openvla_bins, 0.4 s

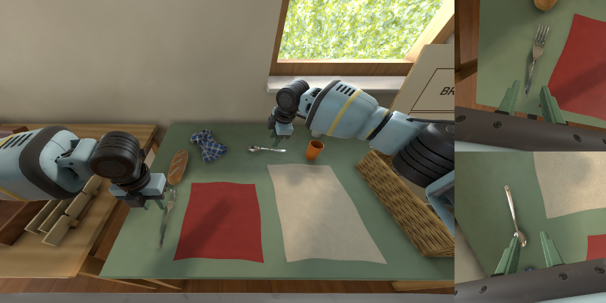R 188 -48 611, 0 55 84, 0 84 -55, 35. L -210 154 438, 0 71 70, 100 -1 1, 35. Base. Head 0 45. Camera 530, 0 -71 -70

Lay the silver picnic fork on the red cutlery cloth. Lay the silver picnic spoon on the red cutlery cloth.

129 133 180 126 128 128 81 130 150 150 128 129 130 80 128 128 128 128 128
